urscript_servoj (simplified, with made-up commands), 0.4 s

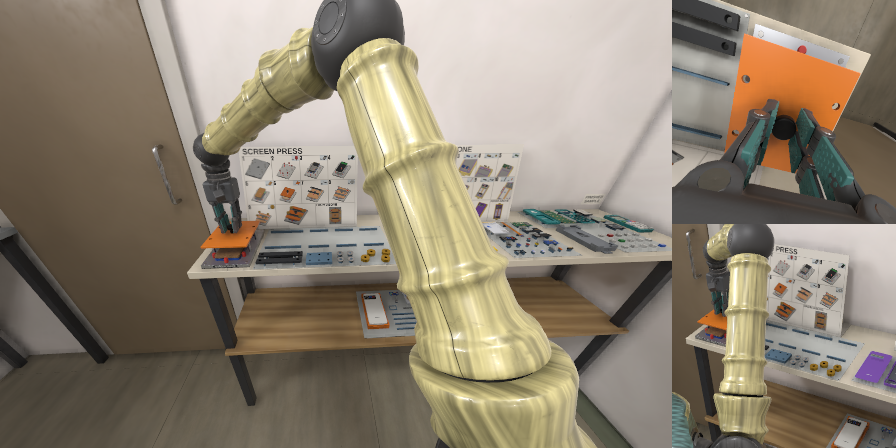R joints 143 8 20 83 -20 -64 52, 831 -132 90, 0 0 -100, 52 85 0, 25. Torso joints 408. Base. Head -35 28. Camera 125 -52 432, 72 -50 -48, -57 -82 0
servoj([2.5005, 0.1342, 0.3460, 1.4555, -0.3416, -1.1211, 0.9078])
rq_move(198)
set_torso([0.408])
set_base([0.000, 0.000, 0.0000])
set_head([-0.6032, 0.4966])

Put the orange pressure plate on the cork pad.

servoj([2.4970, 0.1337, 0.3438, 1.4590, -0.3422, -1.1137, 0.9078])
rq_move(219)
set_base([0.000, 0.000, -0.0002])
